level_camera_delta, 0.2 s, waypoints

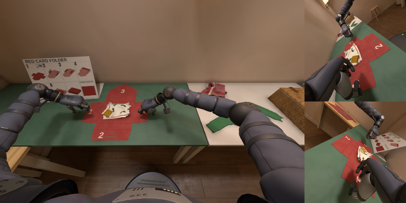R -36 549 369, -12 99 0, -99 -12 0, 14, tips 17 27 106, 18 67 107, 6 44 74, -10 40 66, -21 39 60. L -428 519 370, 10 99 2, -98 10 -15, 17, tips 16 -24 106, 17 -68 108, 6 -44 74, -10 -40 66, -22 -39 60. Base. Camera 580, 0 75 66, 100 0 0

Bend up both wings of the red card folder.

R501506500500500500499t500500500i500500500m500500500r500500500l500500500 L480534498500517498493t501495499i501505498m500500499r500499499l500500500 B500500499
